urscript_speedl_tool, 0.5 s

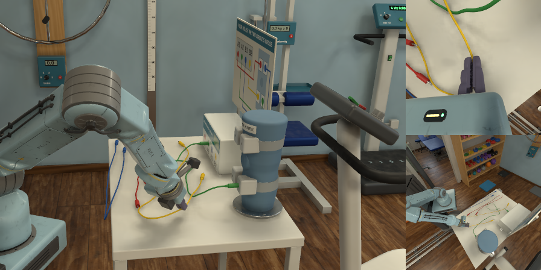R -32 637 1167, 31 79 52, 85 1 -52, 2. Base. Camera 673, 1 35 94, 100 -4 0

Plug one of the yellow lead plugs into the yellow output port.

speedl(in_tool([0.013, 0.002, -0.018, 0.00, 0.00, 0.00]), a=5)
rq_move(142)
set_base([0.000, 0.000, 0.000])
